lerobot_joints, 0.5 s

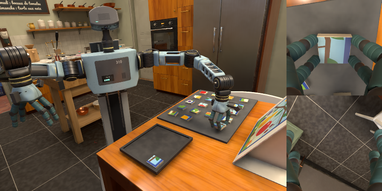R joints 122 69 -105 98 -76 103 145, 452 -361 261, -1 0 -100, 43 91 0, 112, tips 19 -66 131, 19 66 131, -19 66 131, -19 -66 131. L joints 88 62 -102 76 -87 76 -60, 519 423 47, 0 0 -100, 28 -96 0, 45, tips 19 31 131, 19 -30 131, -19 -31 131, -19 30 131. Torso joints 641. Base. Camera 1089 -172 526, -88 31 -36, 36 93 -9
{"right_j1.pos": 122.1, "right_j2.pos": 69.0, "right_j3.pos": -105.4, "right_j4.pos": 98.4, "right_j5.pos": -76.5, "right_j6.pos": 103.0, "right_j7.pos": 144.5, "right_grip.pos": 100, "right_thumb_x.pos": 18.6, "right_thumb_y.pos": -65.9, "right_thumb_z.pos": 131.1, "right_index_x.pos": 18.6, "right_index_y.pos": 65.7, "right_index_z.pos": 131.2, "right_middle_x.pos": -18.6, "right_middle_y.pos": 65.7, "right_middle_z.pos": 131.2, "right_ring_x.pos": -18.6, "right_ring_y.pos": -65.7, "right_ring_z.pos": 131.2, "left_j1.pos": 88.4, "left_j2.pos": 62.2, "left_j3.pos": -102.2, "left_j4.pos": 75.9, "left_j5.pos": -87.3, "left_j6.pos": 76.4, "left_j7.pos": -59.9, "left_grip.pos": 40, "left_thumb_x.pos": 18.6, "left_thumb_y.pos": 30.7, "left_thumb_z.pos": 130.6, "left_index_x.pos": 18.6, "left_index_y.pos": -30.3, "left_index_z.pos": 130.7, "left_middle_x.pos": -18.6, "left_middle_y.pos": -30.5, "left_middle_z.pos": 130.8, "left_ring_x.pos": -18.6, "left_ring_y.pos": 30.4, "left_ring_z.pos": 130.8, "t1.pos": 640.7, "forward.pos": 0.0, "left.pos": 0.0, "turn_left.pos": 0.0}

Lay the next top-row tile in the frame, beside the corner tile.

{"right_j1.pos": 122.3, "right_j2.pos": 69.0, "right_j3.pos": -105.5, "right_j4.pos": 98.3, "right_j5.pos": -76.4, "right_j6.pos": 103.0, "right_j7.pos": 144.5, "right_grip.pos": 100, "right_thumb_x.pos": 18.6, "right_thumb_y.pos": -65.8, "right_thumb_z.pos": 131.2, "right_index_x.pos": 18.6, "right_index_y.pos": 65.7, "right_index_z.pos": 131.2, "right_middle_x.pos": -18.6, "right_middle_y.pos": 65.7, "right_middle_z.pos": 131.2, "right_ring_x.pos": -18.6, "right_ring_y.pos": -65.7, "right_ring_z.pos": 131.2, "left_j1.pos": 90.8, "left_j2.pos": 55.1, "left_j3.pos": -100.7, "left_j4.pos": 85.0, "left_j5.pos": -88.8, "left_j6.pos": 79.8, "left_j7.pos": -18.0, "left_grip.pos": 27, "left_thumb_x.pos": 18.6, "left_thumb_y.pos": 24.1, "left_thumb_z.pos": 128.8, "left_index_x.pos": 18.6, "left_index_y.pos": -17.8, "left_index_z.pos": 128.0, "left_middle_x.pos": -18.6, "left_middle_y.pos": -17.8, "left_middle_z.pos": 128.1, "left_ring_x.pos": -18.6, "left_ring_y.pos": 17.6, "left_ring_z.pos": 128.1, "t1.pos": 640.2, "forward.pos": 0.0, "left.pos": 0.1, "turn_left.pos": 0.0}
